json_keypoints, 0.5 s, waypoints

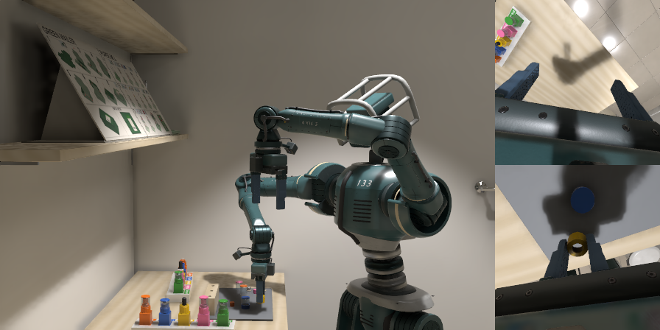R 294 -245 914, 0 -1 -100, -63 -78 1, 28. L 489 130 1289, 0 0 -100, 0 100 0, 110. Base. Camera 1217 1366 1485, -48 -88 -7, -88 48 0
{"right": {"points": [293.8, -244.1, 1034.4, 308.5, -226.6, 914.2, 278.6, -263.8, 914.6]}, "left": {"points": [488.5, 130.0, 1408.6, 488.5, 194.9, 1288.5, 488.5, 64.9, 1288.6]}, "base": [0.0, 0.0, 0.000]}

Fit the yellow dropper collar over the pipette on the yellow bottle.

{"right": {"points": [323.4, -317.2, 1064.4, 323.9, -307.8, 944.4, 321.0, -327.6, 944.5]}, "left": {"points": [488.3, 129.5, 1409.0, 488.2, 194.5, 1289.0, 488.2, 64.5, 1289.0]}, "base": [-0.1, 0.1, 0.000]}
